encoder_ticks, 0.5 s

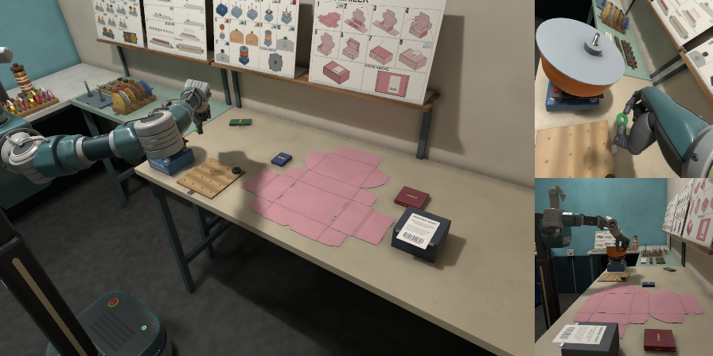R joints 107 57 -111 93 115 -49 -27, 584 -190 159, 1 0 -100, 59 81 1, 10, tips 17 29 107, 18 63 108, 6 45 63, -10 42 57, -22 42 51. Torso joints 655. Base. Camera -202 -1177 834, 60 53 -60, 60 -79 -9
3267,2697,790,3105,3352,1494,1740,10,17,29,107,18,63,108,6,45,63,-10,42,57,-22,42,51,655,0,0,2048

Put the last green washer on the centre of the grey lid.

3383,2635,780,3218,3310,1482,1954,0,18,37,103,20,54,104,6,45,63,-11,42,57,-22,42,51,656,0,0,2048
